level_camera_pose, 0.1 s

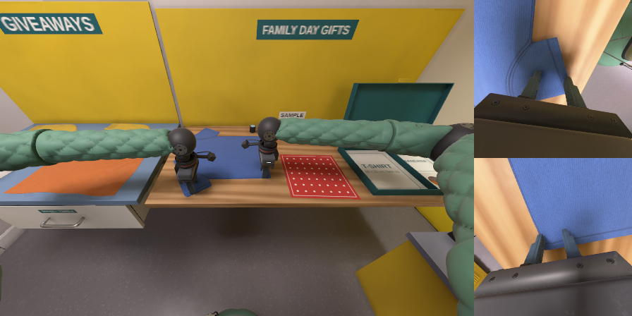R 115 489 481, 0 100 1, 0 -1 100, 35. L -170 489 403, 0 100 -1, 1 -1 -100, 45. Base. Head 0 40. Camera 503, 0 65 76, 100 0 0
R529622370500600501500499600035 L457622351500600499501499400045 B500500500 E500500

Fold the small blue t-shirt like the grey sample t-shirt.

R529623371500600500500500600030 L457623352500600500501500400035
